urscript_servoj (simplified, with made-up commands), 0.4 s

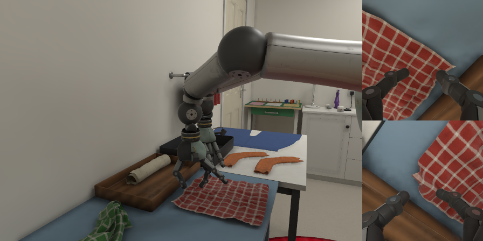R joints 98 5 -117 60 -70 23 8, 633 -64 84, -4 3 -100, -74 67 5, 39, tips 0 -29 145, 23 102 129, 0 28 146, -23 102 129. L joints 101 24 -115 82 -71 15 -4, 589 165 91, -4 -1 -100, 88 48 -4, 39, tips 0 29 145, 23 -103 129, 0 -28 147, -23 -100 131. Torso joints 696. Camera 283 869 448, 43 -88 -19, -90 -44 0
right: servoj([1.7140, 0.0954, -2.0501, 1.0485, -1.2275, 0.3984, 0.1387])
right: rq_move(175)
right: set_thumb([0.000, -0.029, 0.145])
right: set_index([0.023, 0.102, 0.129])
right: set_middle([0.000, 0.028, 0.146])
right: set_ring([-0.023, 0.102, 0.129])
left: servoj([1.7681, 0.4252, -2.0151, 1.4353, -1.2457, 0.2621, -0.0682])
left: rq_move(176)
left: set_thumb([0.000, 0.029, 0.145])
left: set_index([0.023, -0.103, 0.129])
left: set_middle([0.000, -0.028, 0.147])
left: set_ring([-0.023, -0.100, 0.131])
set_torso([0.696])

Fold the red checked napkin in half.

right: servoj([1.7087, 0.0840, -2.0059, 1.0718, -1.2590, 0.3281, 0.3315])
right: rq_move(176)
right: set_index([0.023, 0.103, 0.129])
right: set_ring([-0.023, 0.103, 0.129])
left: servoj([1.8056, 0.4857, -2.0002, 1.7075, -1.2292, 0.1660, 0.3941])
left: rq_move(175)
left: set_ring([-0.023, -0.103, 0.129])
